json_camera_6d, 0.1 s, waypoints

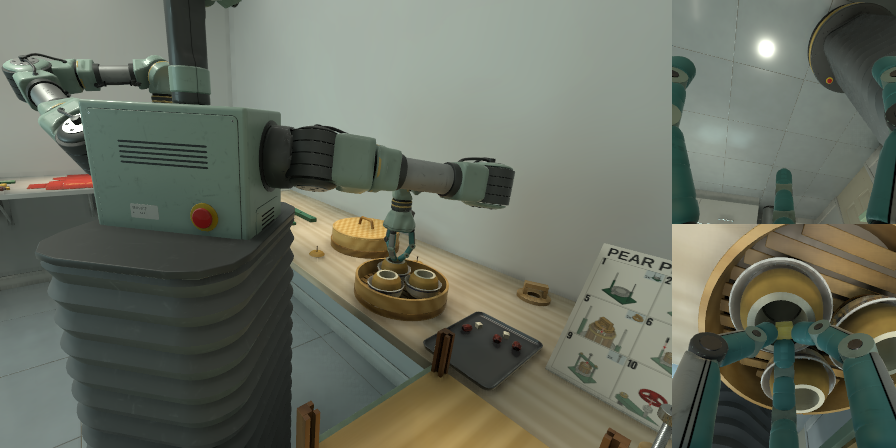R 183 99 996, -5 95 30, 44 30 -85, 8, tips 0 -15 147, 13 8 147, -4 3 145. L -503 -195 978, -5 95 30, 99 9 -12, 142, tips 0 82 147, 71 -41 147, -71 -41 147. Base. Camera 490, 5 -95 -30
{"right": {"position": [0.183, 0.099, 0.996], "rotation": [0.896, -0.090, 0.436, 0.442, 0.295, -0.847], "gripper": 0.008, "thumb": [0.000, -0.015, 0.147], "index": [0.013, 0.008, 0.147], "middle": [-0.004, 0.003, 0.145]}, "left": {"position": [-0.503, -0.195, 0.978], "rotation": [0.143, -0.293, 0.945, 0.988, 0.094, -0.121], "gripper": 0.142, "thumb": [0.000, 0.082, 0.147], "index": [0.071, -0.041, 0.147], "middle": [-0.071, -0.041, 0.147]}, "base": [0.000, 0.000, 0.000]}

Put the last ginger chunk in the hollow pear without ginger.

{"right": {"position": [0.181, 0.100, 0.995], "rotation": [0.896, -0.090, 0.435, 0.441, 0.295, -0.847], "gripper": 0.008, "thumb": [0.000, -0.016, 0.147], "index": [0.014, 0.008, 0.147], "middle": [-0.005, 0.004, 0.146]}, "left": {"position": [-0.503, -0.195, 0.978], "rotation": [0.144, -0.294, 0.945, 0.988, 0.093, -0.121], "gripper": 0.142, "thumb": [0.000, 0.082, 0.147], "index": [0.071, -0.041, 0.147], "middle": [-0.071, -0.041, 0.147]}, "base": [0.000, 0.000, 0.000]}
